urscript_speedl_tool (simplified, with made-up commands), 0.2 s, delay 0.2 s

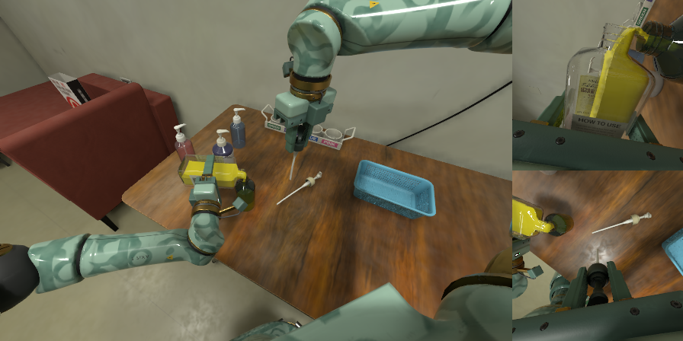R 94 277 332, 0 100 -1, 86 0 51, 29. L -123 395 361, -4 -1 100, 0 100 1, 72. Base. Head -20 48. Camera 555, 0 74 67, 100 0 0

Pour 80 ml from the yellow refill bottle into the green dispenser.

right: speedl(in_tool([0.000, 0.000, 0.000, 0.00, 0.00, 0.00]), a=5)
right: rq_move(199)
left: speedl(in_tool([0.000, 0.000, 0.000, 0.00, 0.00, 0.00]), a=5)
left: rq_move(101)
set_base([0.000, 0.000, 0.00])
set_head([0.00, 0.00])
